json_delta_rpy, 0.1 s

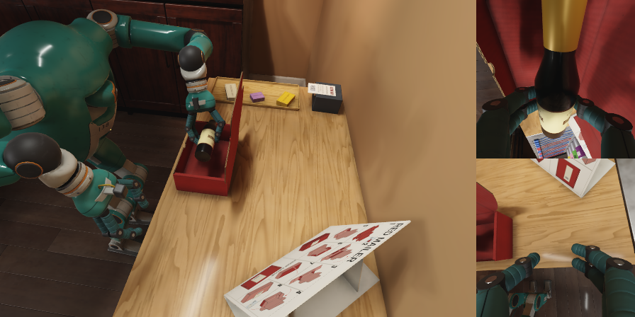R 438 -414 975, 43 14 -89, -3 -99 -17, 45, tips 0 -31 146, 12 31 147, -12 31 147. L 521 -92 920, 24 -41 -88, 97 1 26, 38, tips 0 28 145, 12 -26 146, -12 -29 147. Base. Camera 684 -691 1499, -8 67 -73, 99 14 3

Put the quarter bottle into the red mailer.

{"left": {"position": {"x": 4.1, "y": -1.3, "z": -19.6}, "grip": 0.19}}
